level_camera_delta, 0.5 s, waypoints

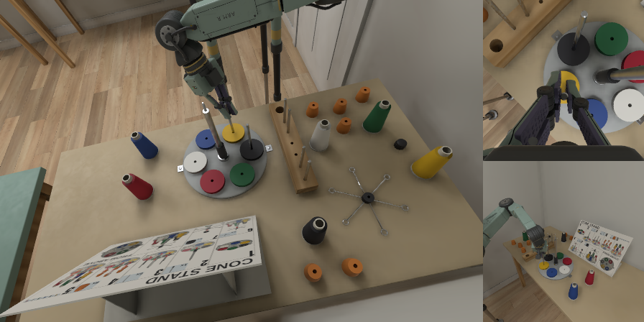R -110 518 461, 35 91 -24, -57 0 -82, 7. Base. Camera 646, -11 87 49, 99 13 0

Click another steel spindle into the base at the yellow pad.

R500507500500500500493 B500500500
